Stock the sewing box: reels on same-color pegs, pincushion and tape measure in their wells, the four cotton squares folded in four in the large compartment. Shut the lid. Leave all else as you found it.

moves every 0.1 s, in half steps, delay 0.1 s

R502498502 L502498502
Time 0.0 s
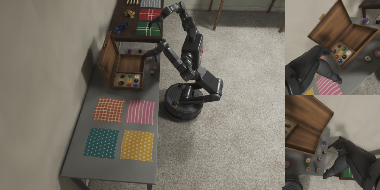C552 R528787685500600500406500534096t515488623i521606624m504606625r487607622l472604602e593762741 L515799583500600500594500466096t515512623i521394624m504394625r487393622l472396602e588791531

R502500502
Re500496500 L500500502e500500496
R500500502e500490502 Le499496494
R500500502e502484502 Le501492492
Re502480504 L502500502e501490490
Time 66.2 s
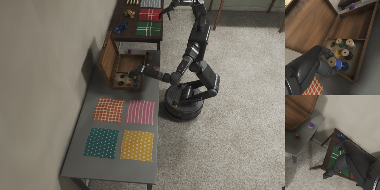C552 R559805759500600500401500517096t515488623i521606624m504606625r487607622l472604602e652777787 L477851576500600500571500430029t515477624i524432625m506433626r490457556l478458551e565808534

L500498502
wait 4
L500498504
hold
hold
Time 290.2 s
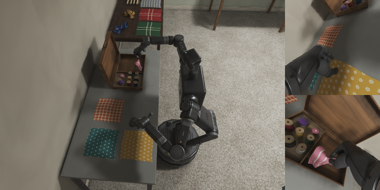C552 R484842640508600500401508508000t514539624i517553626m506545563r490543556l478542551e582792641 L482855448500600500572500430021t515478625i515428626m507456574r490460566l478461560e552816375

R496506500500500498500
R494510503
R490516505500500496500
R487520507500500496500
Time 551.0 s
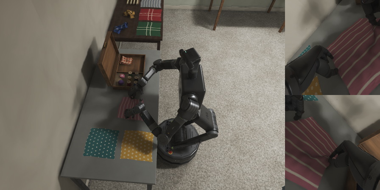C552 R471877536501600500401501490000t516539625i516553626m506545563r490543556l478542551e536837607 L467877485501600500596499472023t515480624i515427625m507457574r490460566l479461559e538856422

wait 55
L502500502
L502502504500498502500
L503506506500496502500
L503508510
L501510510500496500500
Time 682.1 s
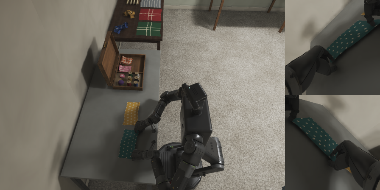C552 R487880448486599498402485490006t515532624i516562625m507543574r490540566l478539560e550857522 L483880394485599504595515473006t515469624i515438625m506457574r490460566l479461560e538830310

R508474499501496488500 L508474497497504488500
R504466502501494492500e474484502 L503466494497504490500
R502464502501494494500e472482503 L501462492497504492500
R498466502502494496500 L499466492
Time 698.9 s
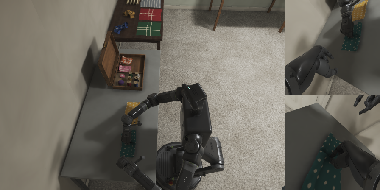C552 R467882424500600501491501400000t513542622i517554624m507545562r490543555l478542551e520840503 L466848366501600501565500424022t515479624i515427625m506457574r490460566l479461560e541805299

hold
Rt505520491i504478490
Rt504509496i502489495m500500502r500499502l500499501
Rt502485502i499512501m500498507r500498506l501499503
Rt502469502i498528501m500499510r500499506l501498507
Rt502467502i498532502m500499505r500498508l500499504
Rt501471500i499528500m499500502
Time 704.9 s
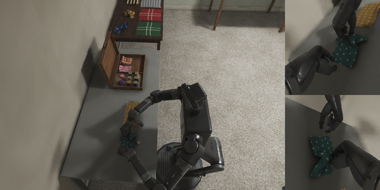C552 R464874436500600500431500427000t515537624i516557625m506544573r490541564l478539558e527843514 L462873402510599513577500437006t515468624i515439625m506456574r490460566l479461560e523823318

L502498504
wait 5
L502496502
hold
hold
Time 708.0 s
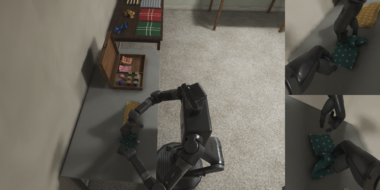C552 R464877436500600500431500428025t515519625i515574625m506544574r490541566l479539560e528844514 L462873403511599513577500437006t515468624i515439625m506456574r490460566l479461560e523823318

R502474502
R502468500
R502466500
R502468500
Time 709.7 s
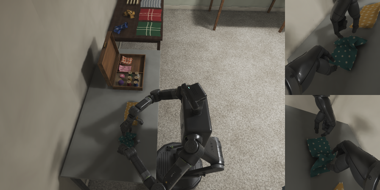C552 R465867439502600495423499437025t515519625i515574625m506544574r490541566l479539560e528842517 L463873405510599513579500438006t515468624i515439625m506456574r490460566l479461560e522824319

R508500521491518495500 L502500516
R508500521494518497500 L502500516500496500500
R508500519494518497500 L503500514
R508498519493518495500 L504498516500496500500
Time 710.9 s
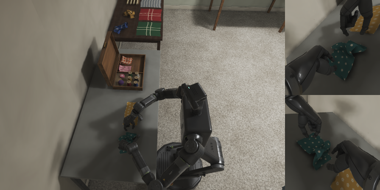C552 R469869450506597478405499470025t515519625i515574625m506544574r490541566l479539560e539848524 L463874414510598514583500444006t515468624i515439625m506456574r490460566l479461560e519828325

R506522499496518498500 L502514502
R505528493496518500500 L502514500
R507530489496516500500 L502514500
R505528487498510500500 L502512502
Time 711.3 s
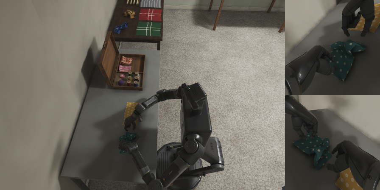C552 R470874449504596474401500483025t515519625i515574625m506544574r490541566l479539560e543852522 L463878414510598514583499444006t515468624i515439625m506456574r490460566l479461560e519829326

R503526488 L502508502
R501520492500502500500 L500506500
R502512496
R502504498 L502500500
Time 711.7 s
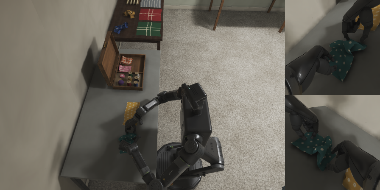C552 R470879447504596473401500486025t515519625i515574625m506544574r490541566l479539560e544854520 L463880414510598514583500444006t515468624i515439625m506456574r490460566l479461560e519830326

hold
hold
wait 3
R502496498
hold
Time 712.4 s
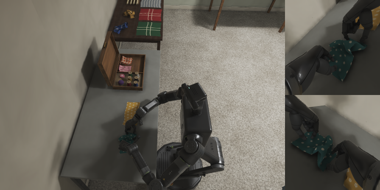C552 R470880447504596473401500486025t515519625i515574625m506544574r490541566l479539560e544854520 L463880414510598514583500444006t515468624i515439625m506456574r490460566l479461560e520830326

hold
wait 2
R502500500 L502500500
R502502500 L502502502
R502504500
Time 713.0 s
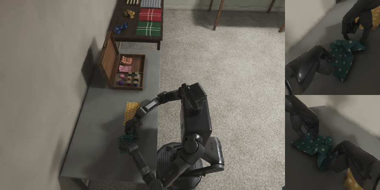C552 R470880446503596473401500486025t515519625i515574625m506544574r490541566l479539560e544854520 L463880414510598514583500444006t515468624i515439625m506456574r490460566l479461560e520830326

R502502500 L502502502
R502502500
R502502500 L504502500
R502502500 L502500502
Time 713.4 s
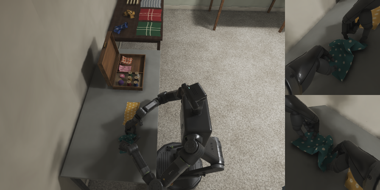C552 R470881446504596473401500486025t515519625i515574625m506544574r490541566l479539560e544855520 L463881414510598514583500444006t515468624i515439625m506456574r490460566l479461560e520831326

R502502500 L502500502
R502504498 L502500502
hold
R502502500 L502502500
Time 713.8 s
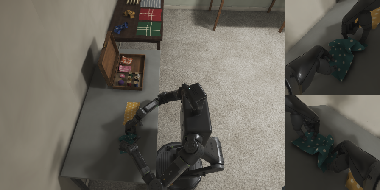C552 R470881446503596473401500486025t515520625i515574625m506544574r490541566l479539560e544855519 L463881414510598514583500444006t515468624i515439625m506456574r490460566l479461560e520831326

R502504500
hold
L502502502
hold
Rt500499500 Lt501500500
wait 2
R502502504 L502502498
R503502508 L501502492
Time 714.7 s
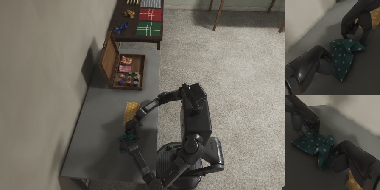C552 R470881446504596473401500486025t515520624i515574625m506544574r490541566l479539560e544855519 L464881414510598514583500444005t515468624i515439625m506456574r490460566l479461560e520831326

R503502512 L501502486
R501502514 L500500484t500501500
R502502516 L500500484i500499500
R502504516t498499500 L500502484t499502500
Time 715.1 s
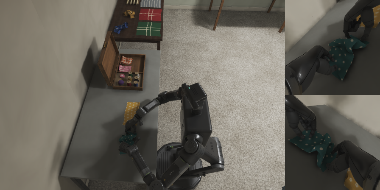C552 R470882448503596473401500486025t516519624i515574625m506544574r490541566l479539560e545854521 L463881411510598514583500444005t516468624i515439625m506456574r490460566l479461560e521830324

R502504516 L500502484
R502502516 L500500484
R502502516t497499500 L500502484
R502502516 L500502484t499496499i500504499m500500499r500500499l500500499
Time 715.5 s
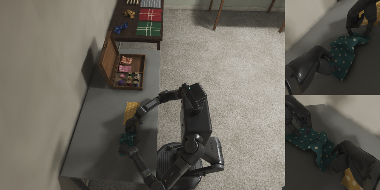C552 R470882451503596473401500486025t516519624i515574625m506544574r490541566l479539560e546854523 L463882408510598514583500444006t516468624i516438625m506456574r490460566l479461560e522829322

R502504516t497499500 L500502484t500492498i501508498m500500497r500500497l501500497
R502504516t497499500 L500502484t500492498i501508498
R502502516t496499500 L499500486t500495499m500500497r500500497l501499497
R502502516 L499500486t499499500i500501500m500500497r500500497l501500497
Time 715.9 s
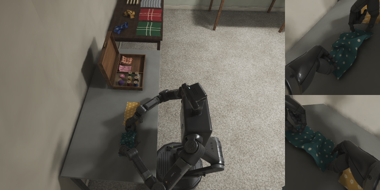C552 R470882453504596473401500486025t516519624i515574625m506544574r490541566l479539560e547853525 L463882405510598514583500444000t517460622i517446623m506456571r490460563l479461557e524829320

R502502516 L499500486t499502501i500498501m500500497r500500497l500500498
R502502516 L501500486t499503501i500497501m500500497l500500498
R501502512 L501500488r500499499l500499499
Lt499504501i499497501m500500501r500499500l500500501
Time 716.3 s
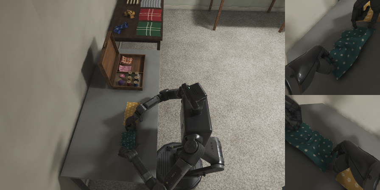C552 R470882456504596473401500486025t515519624i515574625m506544574r490541566l479539560e548853527 L463882402510598514583500444000t516461623i517444624m506456568r490460560l479460554e525828319

Lr500500502l500500502
Lm500500503
Lt499503501i499497501r500500502l500500502
R500498500 Lt499503501m500500502r500500502
R500494502 Lm500500502l500500502
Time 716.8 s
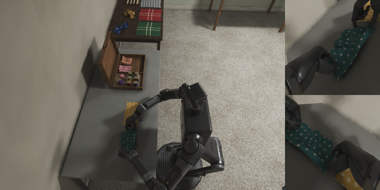C552 R470881456504596473401500486025t513519624i515574625m506544574r490541566l479539560e548853527 L463882402510598514583500444000t516462623i516444624m507456571r491459563l478460557e525828319

R502490502
R502478502t501500500 Lr500500501
R502468502t502500500
R500462502 Lm500500501
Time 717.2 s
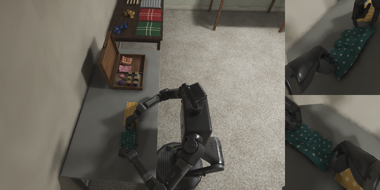C552 R470878456503596473401500486025t514519624i515574625m506544574r490541566l479539560e547852527 L463882402510598514583500444000t516463623i516444624m507456572r491459564l478460558e525828318

R500464500
R500472498 Lt499503501
R500482500
R502490500
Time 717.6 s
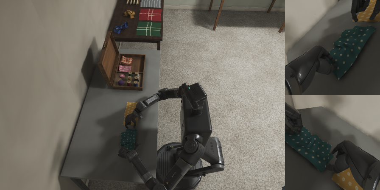C552 R470872456503596473401500486025t514519624i515574625m506544574r490541566l479539560e545850527 L463882402510598514583500444000t516463623i516443624m507456573r491459564l478460558e525828318

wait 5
R500500500
hold
hold
hold
R500498500500498500500t501505500i500495500
R500498498500494500500
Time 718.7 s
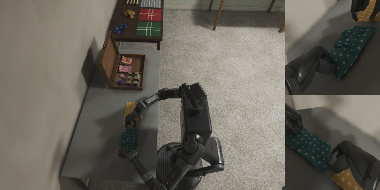C552 R470872456504596473401500486025t514519624i515574625m506544574r490541566l479539560e545850527 L463882402510598514583500444000t516463623i516443625m507456573r491459564l478460558e525828318

R498498496502490502500i500495500
R493498495502486504500t500501500i500499500
R491498493502482504500t501507499i501493499m500500499r500500499l500500499
R491496491502478504500t500501500i500499500m499500500r500499500l500499500
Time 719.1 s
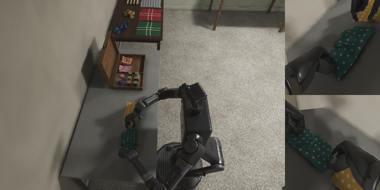C552 R469872455505597475403498477017t515525624i515568625m506544574r490541566l479539560e543849527 L463882402510598514583500444000t516463623i516443625m507456573r491459564l478460558e525828318

R491496491502476504500t500504499i500496499
R491496491502476504500t499499500i499502500m500500501r500500501
R491498491504478504500
R491498491504478504500
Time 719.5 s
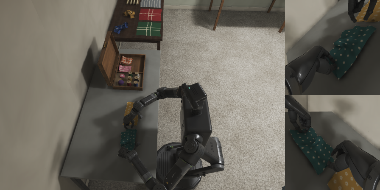C552 R467872454506597477407497462014t515527624i515567625m506544574r490540566l479539560e540846527 L463882402510598514583500444000t516463623i516443625m507456573r491459564l478460558e525828318

R491496491502478504500
R491496491502476504500
R491496491502478504500
R491498491504478504500
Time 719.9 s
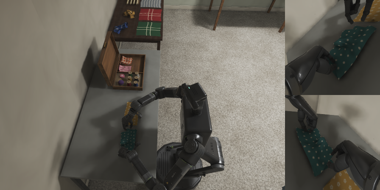C552 R465872452507598481415496448015t515526624i515568625m506544574r490540567l479538560e536844526 L463882402510598514583500444000t516463623i516443625m507456573r491459564l478460558e525828318

R493496491504478504500
R493496491502476504500
R491496491502476504500
R491496491502478504500
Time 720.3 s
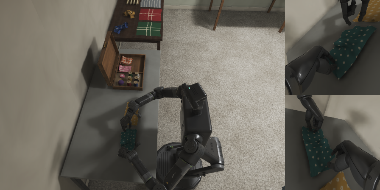C552 R463871450507599484425495434015t515526624i515568625m506544574r490540567l479538560e533842524 L463882402510598514583500444000t516463623i516443625m507456573r491459564l478460558e525828318

R491496493504478504500
R493498491502478504500
R493496491502476504500
R493496491502478504500
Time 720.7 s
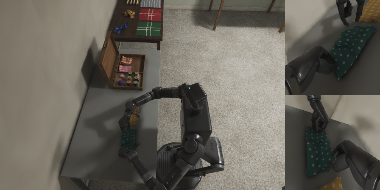C552 R461871448507599488436495423015t515526624i515568625m506544574r490540567l479538560e529840522 L463882402510598514583500444000t516463623i516443625m507456573r491459564l478460558e525828318

R491496491504478504500
R491498491504478504500
R491496491502476504500
R493496491502476504500
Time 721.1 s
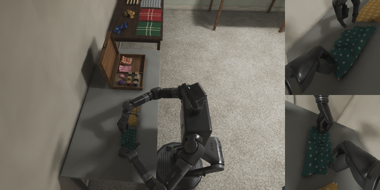C552 R459871446507599492450496414015t515526624i515568625m506544574r490540567l479538560e525838518 L463882402510598514583500444000t516463623i516443625m507456573r491459564l478460558e525828318

R493496491503478506500
R493496493505478506500
R493496493504478504500
R491496493502478504500
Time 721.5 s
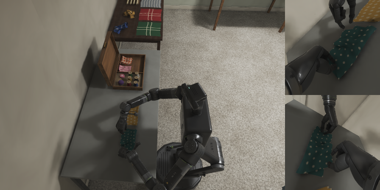C552 R457871445504600495465497406015t515526624i515568625m506544574r490540567l479538560e521836514 L463882402510598514583500444000t516463623i516443625m507456573r491459564l478460558e525828318

R493498491502478504500
R493496491504476504500
R493496491504476504500
R491496491502478504500
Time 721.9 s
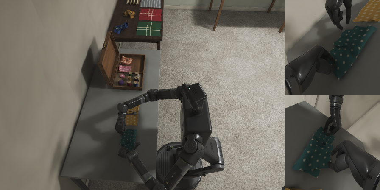C552 R455870443503600498481499402015t515526624i515568625m506544574r490540567l479538560e518833510 L463882402510598514583500444000t516463623i516443625m507456573r491459564l478460558e525828318

R493502493502478504500
R493508495502478504500
R498522496502482502500
R500534498502486500500
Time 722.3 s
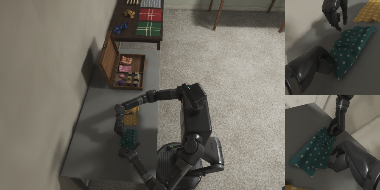C552 R453872441500600500497500400015t515526624i515568625m506544574r490540567l479538560e515831505 L463882402510598514583500444000t516463623i516443625m507456573r491459564l478460558e525828318

R502536500500488500500
R500530500500492502500
R502522502500494502500
R502514500
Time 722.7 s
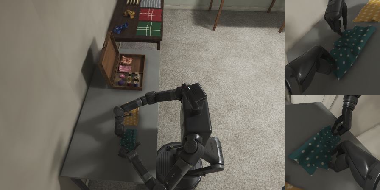C552 R453879441500600501504501400015t515526624i515568625m506544574r490540567l479538560e515833502 L463882402510598514583500444000t516463623i516443625m507456573r491459564l478460558e525828318

hold
hold
hold
hold
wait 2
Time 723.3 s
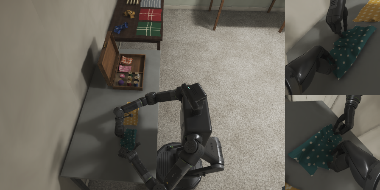C552 R453880441500600501505501400015t515526624i515568625m506544574r490540567l479538560e515833502 L463882402510598514583500444000t516463623i516443625m507456573r491459564l478460558e525828318

R500496504
hold
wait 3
R502500500
R502502500
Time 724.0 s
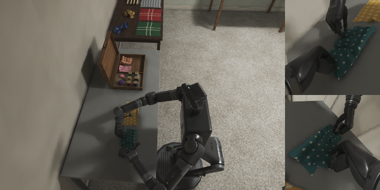C552 R453880441500600501505501400015t515526624i515568625m506544574r490540567l479538560e515833502 L463882402510598514583500444000t516463623i516443625m507456573r491459564l478460558e525828318

R502504500
R502506502
R502506502
R502504502
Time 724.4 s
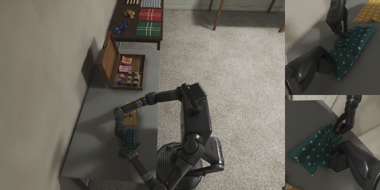C552 R453882441500600501505501400015t515526624i515568625m506544574r490540567l479538560e515834502 L463882402510598514583500444000t516463623i516443625m507456573r491459564l478460558e525828318

R502504500
R502504502t501505499i501496499m500500499r500500498l500501499
R502506502t501508499i501493499m500500497r500500497l501500497
Rt501508499i501493499r500500497l501500497
Rm500500497r500500497l501500497
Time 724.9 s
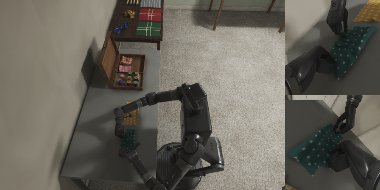C552 R453882441500600500505500400006t516532623i516562624m506544572r490540564l479539557e515834501 L463882402510598514583500444000t516463623i516443625m507456573r491459564l478460558e525828318

Rt500502500i500498500m500500497r500500497l500500497
Rt499500500i499500500m500500497r500500497
Rt499499501i499501501m500500497r500501498l500501499
Ri499502501
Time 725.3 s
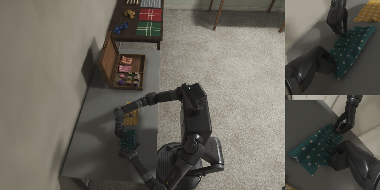C552 R453882441500600501505501400004t516533623i516561624m506544569r490540561l479539555e515834501 L463882402510598514583500444000t516463623i516443625m507456573r491459564l478460558e525828318

Rt500498501m500500501r499501501l500501501
Rt500499501l500500502
Rm500500503r500500502
Rr500500502l500500502
Rm500500502
Rm500500502r500500502
Rl501499501
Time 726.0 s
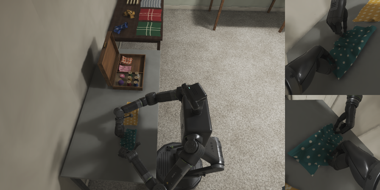C552 R453882441500600501505501400004t516534624i515562625m507543572r490541564l479539558e515834501 L463882402510598514583500444000t516463623i516443625m507456573r491459564l478460558e525828318

Rt499501500i500498500
Rt501510497i502489497m500500499r500500499
Rt502519493i504480493m500500497r500500497l500500498
Rt502524490i504476490
Ri503481491m500500497r500500497l501500497
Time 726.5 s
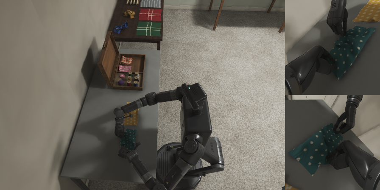C552 R453882441500600501505501400000t516540622i518553623m507543569r490541561l479539556e515834501 L463882402510598514583500444000t516463623i516443625m507456573r491459564l478460558e525828318

Rt502520491m500500497r500500497l501501498
R502504502t502521491i502481491m500500497l501501498
R502506502m500500497r500501497l500501498
Rt503522490i504480490m500500497l500500498
Rr500501498l500501498
